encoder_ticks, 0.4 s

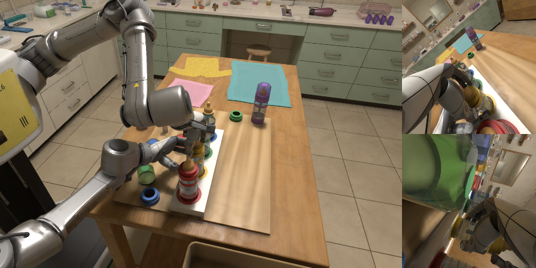R joints 75 30 -87 104 -3 -43 15, 673 146 931, 91 11 -39, -11 99 0, 47, tips 13 18 134, 25 81 135, 6 81 135, -10 81 131. L joints 115 36 -108 88 106 -100 155, 680 145 1006, 0 0 -100, 2 -100 0, 58, tips 13 -14 134, 26 -88 136, 7 -88 135, -11 -44 71. Torso joints 626. Base. Camera 858 -357 1499, -24 73 -64, 94 33 2
2899,2393,1062,3233,2016,1562,2223,47,13,18,134,25,81,135,6,81,135,-10,81,131,3352,2452,824,3050,3249,907,3815,58,13,-14,134,26,-88,136,7,-88,135,-11,-44,71,626,0,0,2048

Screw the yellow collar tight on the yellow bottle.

2899,2393,1061,3234,2016,1562,2223,31,12,60,121,23,58,129,5,69,132,-10,75,130,3351,2454,824,3052,3245,909,3811,48,14,-19,134,26,-83,136,7,-83,135,-11,-44,71,626,0,0,2048
